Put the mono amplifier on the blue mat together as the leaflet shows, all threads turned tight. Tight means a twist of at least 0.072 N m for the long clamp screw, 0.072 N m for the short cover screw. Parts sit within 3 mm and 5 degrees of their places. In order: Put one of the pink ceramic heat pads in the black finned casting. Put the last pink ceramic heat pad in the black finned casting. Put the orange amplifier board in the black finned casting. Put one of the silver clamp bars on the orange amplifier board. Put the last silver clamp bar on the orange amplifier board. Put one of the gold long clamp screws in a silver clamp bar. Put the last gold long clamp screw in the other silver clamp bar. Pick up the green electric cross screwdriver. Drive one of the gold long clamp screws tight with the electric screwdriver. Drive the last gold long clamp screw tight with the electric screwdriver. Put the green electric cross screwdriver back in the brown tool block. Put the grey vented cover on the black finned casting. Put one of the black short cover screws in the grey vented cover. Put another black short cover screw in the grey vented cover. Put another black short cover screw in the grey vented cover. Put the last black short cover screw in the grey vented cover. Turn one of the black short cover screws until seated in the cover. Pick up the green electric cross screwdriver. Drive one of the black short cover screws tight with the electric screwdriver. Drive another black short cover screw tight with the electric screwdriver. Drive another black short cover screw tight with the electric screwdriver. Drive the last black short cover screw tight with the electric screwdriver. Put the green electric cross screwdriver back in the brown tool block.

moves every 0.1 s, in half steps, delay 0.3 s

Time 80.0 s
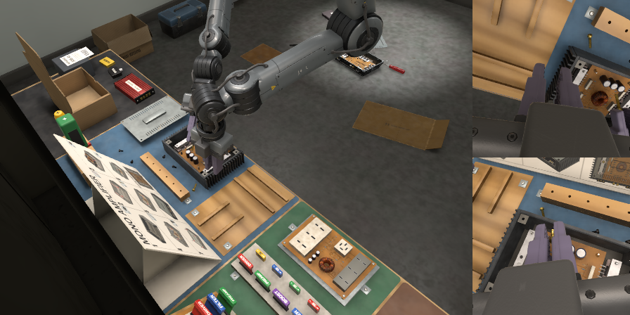C549 R455692435477567429405501532008e486605546 L475686402491600497422495562017e562611436

R476522555552504481500 L527502488488520509500
R483520539537504487500 L510502494494508506500
R493516521520502493500 L503502499499502502500
R499512511511500497500
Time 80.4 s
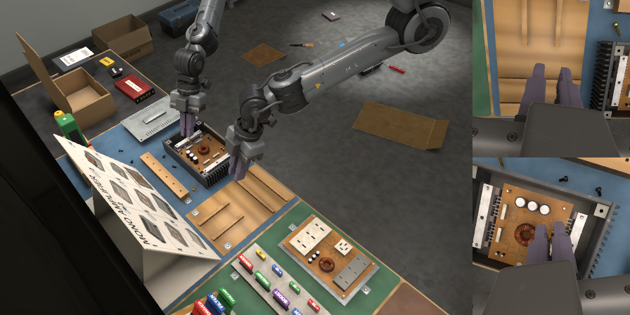C549 R449698448488593467407501536008e484607542 L489688398473595484446499584017e585601421

hold
hold
R500500500
hold
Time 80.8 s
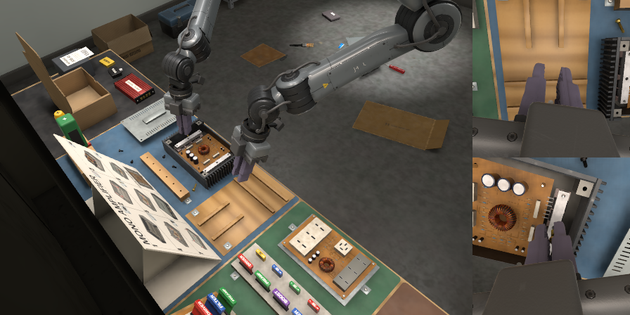C549 R447701454494599485408500538008e480609538 L490688397471594483449500586017e587599420

R498504499503500499500
R498508499506500497500
R499508497508500498500
R499508497508500498500
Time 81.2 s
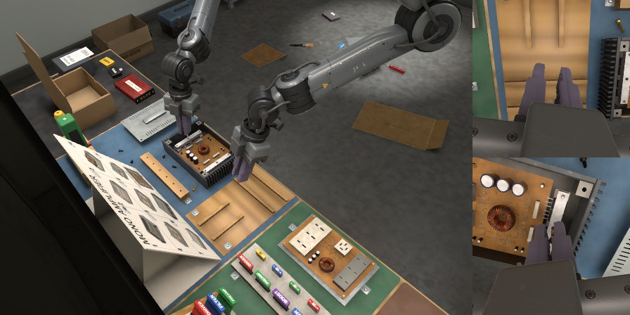C549 R447701454494599486407500538008e480609538 L490688397471594483449500586017e587599420

R502510501
R500512500
R500514500
R500514500
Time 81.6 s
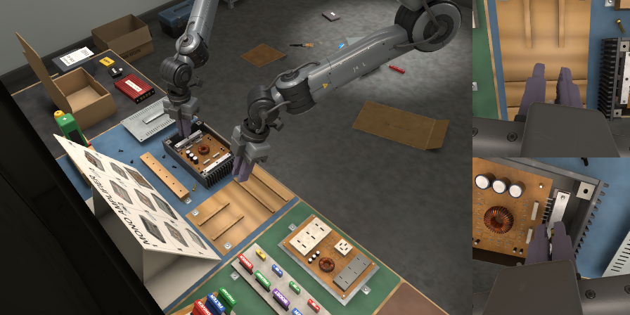C549 R446703454496600491407500538008e477610535 L490688397471594483449500586017e587599420

R500516500
R500516500
R500514500
R500512500
